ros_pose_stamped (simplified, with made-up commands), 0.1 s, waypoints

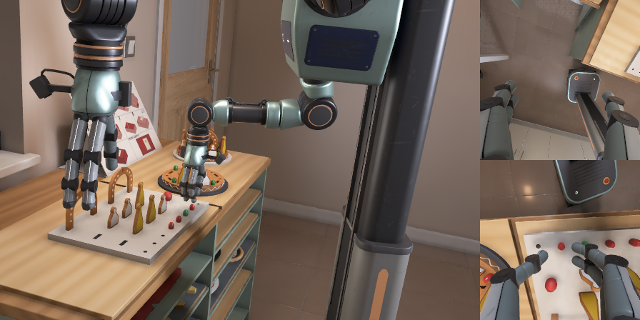R 306 -314 76, 0 0 -100, 28 96 0, 36, tips 0 -27 145, 12 26 146, -12 26 146. L 387 345 343, 0 0 -100, 0 -100 0, 126, tips 0 75 145, 12 -74 147, -12 -74 147. Base. Camera 207 964 573, -2 -96 -29, -100 -1 10
right_pose: {position: {x: 0.3061, y: -0.3140, z: 0.0756}, orientation: {x: -0.144, y: -0.990, z: 0.001, w: 0.001}}
right_gripper: {position: 0.0358}
right_thumb: {thumb_x: 0.0000, thumb_y: -0.0271, thumb_z: 0.1454}
right_index: {index_x: 0.0115, index_y: 0.0257, index_z: 0.1461}
right_middle: {middle_x: -0.0115, middle_y: 0.0259, middle_z: 0.1461}
left_pose: {position: {x: 0.3869, y: 0.3455, z: 0.3430}, orientation: {x: 1.000, y: 0.000, z: -0.001, w: 0.001}}
left_gripper: {position: 0.1261}
left_thumb: {thumb_x: 0.0000, thumb_y: 0.0751, thumb_z: 0.1454}
left_index: {index_x: 0.0115, index_y: -0.0741, index_z: 0.1465}
left_middle: {middle_x: -0.0115, middle_y: -0.0741, middle_z: 0.1465}
base: {forward: 0.0000, left: 0.0000, turn_left: 0.000}

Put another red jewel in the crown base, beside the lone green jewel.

right_pose: {position: {x: 0.3065, y: -0.3141, z: 0.0683}, orientation: {x: -0.144, y: -0.990, z: 0.000, w: -0.002}}
right_gripper: {position: 0.0359}
right_thumb: {thumb_x: 0.0000, thumb_y: -0.0266, thumb_z: 0.1457}
right_index: {index_x: 0.0115, index_y: 0.0263, index_z: 0.1460}
right_middle: {middle_x: -0.0115, middle_y: 0.0266, middle_z: 0.1460}
left_pose: {position: {x: 0.3869, y: 0.3451, z: 0.3431}, orientation: {x: 1.000, y: 0.000, z: 0.000, w: 0.000}}
base: {forward: -0.0005, left: 0.0000, turn_left: 0.000}
